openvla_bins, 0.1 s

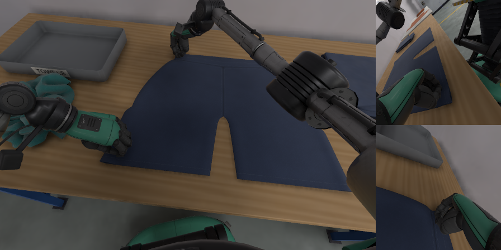R -28 -263 680, -3 54 84, -70 -61 37, 0, tips 17 51 116, 20 58 123, 4 60 122, -12 64 122, -28 66 109. L -191 71 459, -4 54 84, -100 1 -6, 0, tips 16 -54 115, 20 -60 123, 4 -58 121, -12 -65 122, -27 -67 109. Base. Head -12 48. Camera 445, 3 -54 -84

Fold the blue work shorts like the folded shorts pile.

128 128 128 128 128 128 1 128 126 130 128 128 129 128 128 128 128 127 128 128 127 128 128 128 128 128 128 128 0 127 141 135 128 121 131 128 126 130 128 128 128 128 128 128 128 128 128 128 128
